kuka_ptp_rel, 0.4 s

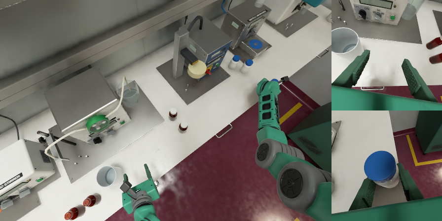R joints 58 18 4 54 132 41 40, 281 -843 31, 6 -76 -64, -100 -8 0, 46. L joints -44 -46 15 127 133 70 21, 323 58 172, 71 -12 -69, -17 -98 0, 76. Torso joints 483. Base. Camera 247 -34 821, 32 -23 -92, -58 -81 0

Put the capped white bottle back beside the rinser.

R: GRIP(75.0)
